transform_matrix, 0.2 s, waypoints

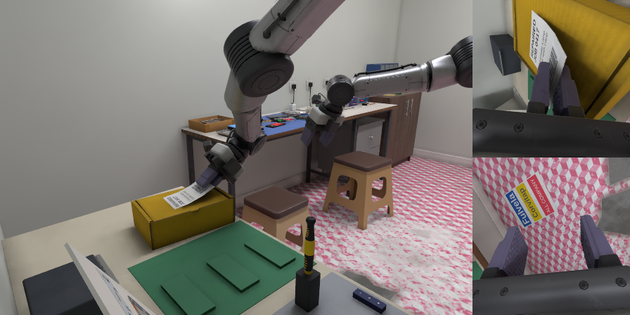R 583 32 148, 38 16 -91, 3 -99 -16, 64. L 505 421 95, -16 80 -57, 11 -56 -82, 9. Base. Camera -233 626 403, 89 -35 -30, -38 -93 -2
right matrix: 0.926 0.034 0.376 0.583 -0.030 -0.986 0.163 0.032 0.377 -0.162 -0.912 0.148; gripper: 0.064
left matrix: 0.980 0.111 -0.163 0.505 0.197 -0.562 0.804 0.421 -0.002 -0.820 -0.573 0.095; gripper: 0.009
base: 0.000 0.000 0.000

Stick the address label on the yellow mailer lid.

left matrix: 0.981 0.111 -0.162 0.508 0.196 -0.562 0.804 0.404 -0.002 -0.820 -0.572 0.101
